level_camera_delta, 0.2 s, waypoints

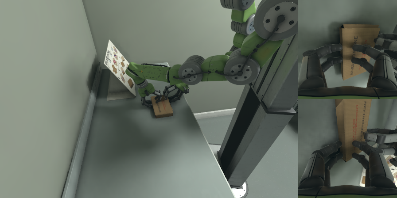R 86 608 762, -68 73 -11, -72 -69 -11, 24, tips 18 -20 147, 18 20 147, -18 20 146, -18 -20 147. L -1 621 736, 38 92 6, 91 -38 14, 21, tips 18 18 130, 18 -19 131, -18 -19 131, -18 18 130. Base. Camera 643, -3 63 78, 100 5 0

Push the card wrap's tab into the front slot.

R494504500500501503501t500499500i500500500m500500500r500500500 L502504500499500505498t500499500i500502500m500503499r500500500 B500500500
